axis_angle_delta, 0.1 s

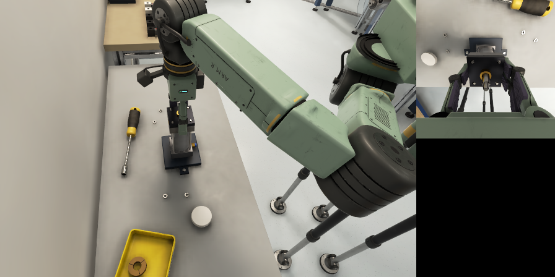R 651 105 142, 0 0 -100, 31 -95 0, 59. Base. Camera 575 513 584, 1 -63 -78, -99 -11 8

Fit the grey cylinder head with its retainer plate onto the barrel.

position: -0.1 -0.1 -0.4; gripper: 5.2
base: 0.0 0.0 0.0
